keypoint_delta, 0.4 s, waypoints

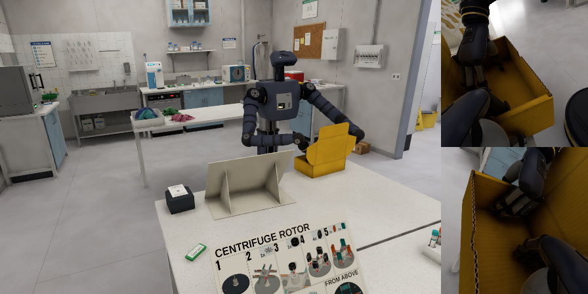R 541 710 1535, 2 100 5, 98 -1 -21, 82, tips 14 -1 125, 21 95 125, 4 97 124, -13 97 121, -27 94 107. L 676 701 1607, -14 94 32, 92 0 39, 3, tips 18 -37 124, 20 -55 124, 5 -56 124, -12 -56 121, -28 -61 109. Base. Camera 726, -2 34 94, 100 5 0

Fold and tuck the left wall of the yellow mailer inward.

R498513499502498502494501504t501499500i500500500m500499501r500500500l500502499 L490493523515514452524514455t502469484i500512495m499508496r500503499l501501499 B500500500
